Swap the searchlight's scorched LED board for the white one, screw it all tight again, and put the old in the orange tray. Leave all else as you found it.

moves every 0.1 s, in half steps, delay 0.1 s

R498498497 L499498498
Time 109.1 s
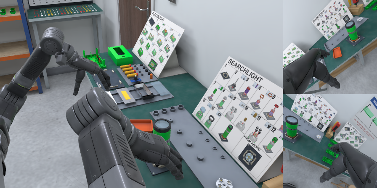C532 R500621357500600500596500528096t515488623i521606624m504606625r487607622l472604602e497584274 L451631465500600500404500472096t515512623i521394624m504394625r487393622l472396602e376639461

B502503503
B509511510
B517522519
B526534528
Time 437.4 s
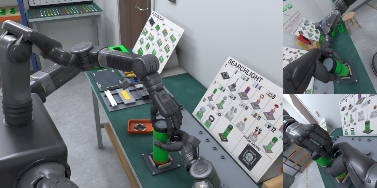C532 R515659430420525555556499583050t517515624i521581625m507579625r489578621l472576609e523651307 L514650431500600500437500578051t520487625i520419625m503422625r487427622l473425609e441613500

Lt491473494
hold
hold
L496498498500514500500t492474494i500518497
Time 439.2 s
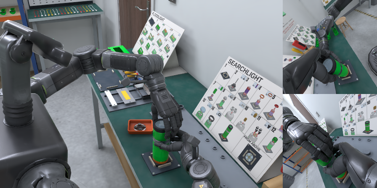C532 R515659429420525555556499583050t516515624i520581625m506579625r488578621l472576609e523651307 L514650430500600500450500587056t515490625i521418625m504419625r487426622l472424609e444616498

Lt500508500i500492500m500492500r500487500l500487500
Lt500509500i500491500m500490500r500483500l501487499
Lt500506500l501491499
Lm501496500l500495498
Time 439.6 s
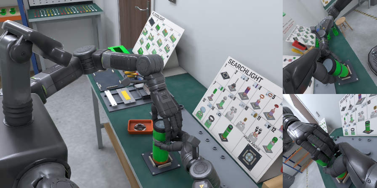C532 R515659429420525555556499583050t516515624i520581625m506579625r488578621l472576609e523651307 L514650430500600500450500587070t515496625i521411626m503412625r487414622l472411609e444616498

hold
Rt501550480m499484495
Rt499527494i500485498m499492498r500497500
Rt501500500i500499500m501500500r500499500
Rt500499500i500501500m501501500r500501500l500501500
Rt500499500i499502500m501502500r500502500l500502500
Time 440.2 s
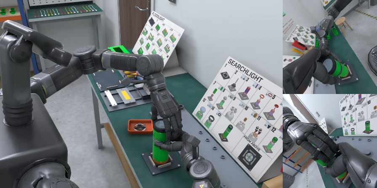C532 R515659430420525555556499583053t517513625i521582625m506580626r488578622l472576609e523651307 L514650430500600500450500587075t515499625i521408626m504408625r487408622l473410609e444616498

Rt499499500i499502500m500502500r500503500l500503500
Rt499499500i500502500m500503500r500503500l500504500
Rt499491499i500508500m499507500r500508500l500510500 L497498502
Rt499492500i501508500m499508500r500508500l501508500
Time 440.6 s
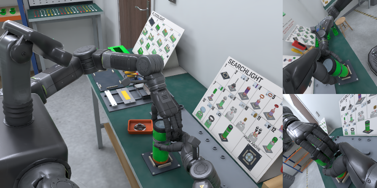C532 R515659429420525554556499583060t516510624i520586625m506584626r488583622l472582609e523651307 L514650430500600500450500587075t515499625i521408626m504408625r487408622l473410609e443616498

Rt499495500i501505500m498504500r500505500
Rt499500500i501500500m499500500l501501500
Rt500502500i500497500l500502500 L497492499
R498498501i500496500 L497480499
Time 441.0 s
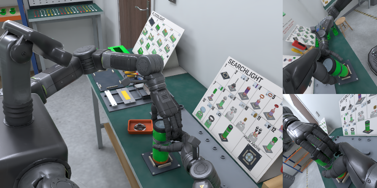C532 R515659429420525554556499583069t515505624i521590625m504588626r488588622l473588609e523651307 L514650431500600500450500587075t515499625i521408626m504408625r487408622l473410609e443616498

Rt500501500l499502500 L498464501
L498456501e501472495
L494444506500494500500t500506500i500494500m500493500r500493500l499492497
L487432517500486500500t500512499i500492500m500488500r500489500l499488494
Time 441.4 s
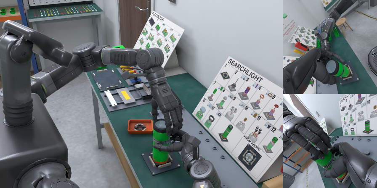C532 R515659429420525554556499583067t515506624i521587625m504588626r488588622l472589609e523651307 L514643431500600500450500587076t515499625i521408626m504408625r487407622l473409609e444613498

R502496496t500495500i500506500m500505500r499506500l500506498 L473434540500472500500t500513499i500488499m500487500r500489500
R513492490t500489500i500511500m500511500r499511500l500509496e493510497 L457454568500454500500i500492499r500492499l500492496
R523490484t500484499i500513500m500516500r500512500l500510495e490516495 L447472586500440500500i500495499l499494497
R530488480t500487498i500510499m500514499r500512500l500508496e490518495 L445484587500434500500
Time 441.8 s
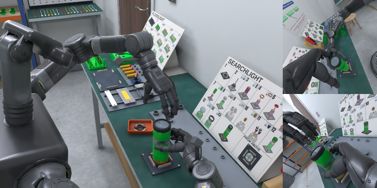C532 R518658428420525555556499583087t515496624i521598626m504598626r487598622l473595607e521653306 L507632443500600500427500568096t515512623i521395624m504394626r487394621l472397603e430604504

R539482472t500492499i500508499r500508500l500507496e491516494 L448490583500434500500
R552474462r500506500l499507496e491514494 L448492583500432500500
R560464456m500501500l499507496 L449490582501436502500
R565452453r500501500 L452490578501442502500
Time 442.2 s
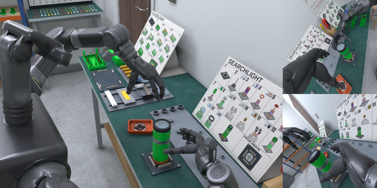C532 R527655422420525555556499583096t515488623i521605624m504606625r487607622l473599605e520655305 L498630458500600500405501533096t515512623i521394624m504394626r487394621l472396602e415602510

R565446453 L458492565500456500500
R558450457l499504498 L467496550500470500500
R546456465 L476496538501480502500e467498504
R536466474 L481496530501486502500
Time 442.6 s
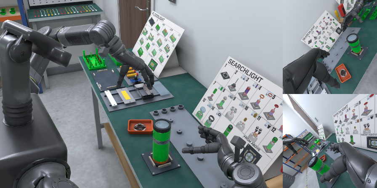C532 R540644412420525555556499583096t515488623i521606624m504607625r487607622l472603603e521650303 L490629471500600500400500503096t515512623i521394624m504394626r487394621l472396602e401602512

R525474480 L485496518
R519480486 L491498508500496500500
R511484491
R504492495 L500498500
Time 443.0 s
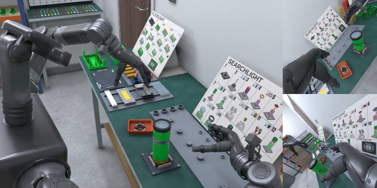C532 R545640409420525554556499583096t515488623i521606624m504607625r487607622l472604602e522649304 L488629474500600500400500499096t515512623i521394624m504394626r487394621l472396602e398602513

hold
hold
hold
hold
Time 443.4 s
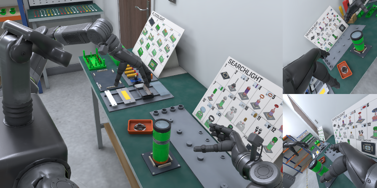C532 R545640409420525554556499583096t515488623i521606624m504607625r487607622l472604602e522649304 L488629474500600500400500499096t515512623i521394624m504394626r487394621l472396602e398602512

hold
hold
hold
hold
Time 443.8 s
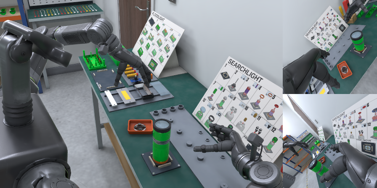C532 R545640409420525554556499583096t515488623i521606624m504607625r487607622l472604602e522649304 L488629474500600500400500499096t515512623i521394624m504394626r487394621l472396602e398602513

hold
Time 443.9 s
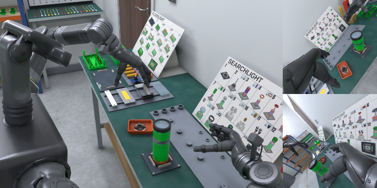C532 R545640409420525554556499583096t515488623i521606624m504607625r487607622l472604602e522649304 L488629474500600500400500499096t515512623i521394624m504394626r487394621l472396602e398602513

hold
hold
hold
hold
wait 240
done
